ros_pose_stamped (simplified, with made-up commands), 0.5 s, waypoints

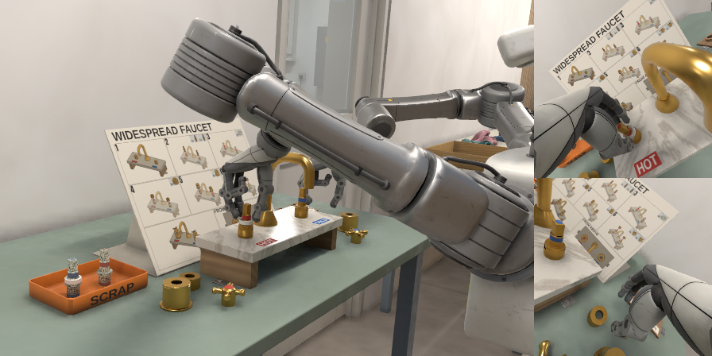R 599 -254 78, 4 1 -100, 94 34 4, 46, tips 14 20 134, 25 82 136, 7 82 135, -11 44 72. L 555 107 125, 0 0 -100, -100 0 0, 27, tips 15 -28 134, 26 -71 136, 7 -71 135, -11 -46 60. Base. Camera -112 996 428, 56 -80 -21, -81 -58 5
right_pose: {position: {x: 0.5985, y: -0.2543, z: 0.0778}, orientation: {x: 0.573, y: 0.819, z: 0.017, w: 0.012}}
right_gripper: {position: 0.0456}
right_thumb: {thumb_x: 0.0136, thumb_y: 0.0201, thumb_z: 0.1338}
right_index: {index_x: 0.0252, index_y: 0.0823, index_z: 0.1357}
right_middle: {middle_x: 0.0069, middle_y: 0.0817, middle_z: 0.1352}
right_ring: {ring_x: -0.0106, ring_y: 0.0436, ring_z: 0.0717}
left_pose: {position: {x: 0.5552, y: 0.1069, z: 0.1253}, orientation: {x: 0.707, y: -0.707, z: 0.001, w: 0.001}}
left_gripper: {position: 0.0270}
left_thumb: {thumb_x: 0.0149, thumb_y: -0.0281, thumb_z: 0.1340}
left_index: {index_x: 0.0256, index_y: -0.0713, index_z: 0.1356}
left_middle: {middle_x: 0.0067, middle_y: -0.0713, middle_z: 0.1349}
left_ring: {ring_x: -0.0107, ring_y: -0.0462, ring_z: 0.0603}
base: {forward: 0.0000, left: 0.0000, turn_left: 0.000}

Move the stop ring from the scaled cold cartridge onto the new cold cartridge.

right_pose: {position: {x: 0.5984, y: -0.2547, z: 0.0778}, orientation: {x: 0.573, y: 0.819, z: 0.018, w: 0.012}}
right_gripper: {position: 0.0458}
right_thumb: {thumb_x: 0.0136, thumb_y: 0.0201, thumb_z: 0.1339}
right_index: {index_x: 0.0251, index_y: 0.0822, index_z: 0.1357}
right_middle: {middle_x: 0.0070, middle_y: 0.0815, middle_z: 0.1353}
right_ring: {ring_x: -0.0106, ring_y: 0.0432, ring_z: 0.0714}
left_pose: {position: {x: 0.5625, y: 0.1210, z: 0.1826}, orientation: {x: 0.707, y: -0.707, z: 0.001, w: 0.001}}
left_gripper: {position: 0.0360}
left_thumb: {thumb_x: 0.0147, thumb_y: -0.0250, thumb_z: 0.1340}
left_index: {index_x: 0.0256, index_y: -0.0767, index_z: 0.1356}
left_middle: {middle_x: 0.0067, middle_y: -0.0766, middle_z: 0.1349}
left_ring: {ring_x: -0.0106, ring_y: -0.0439, ring_z: 0.0702}
base: {forward: -0.0001, left: 0.0001, turn_left: 0.000}
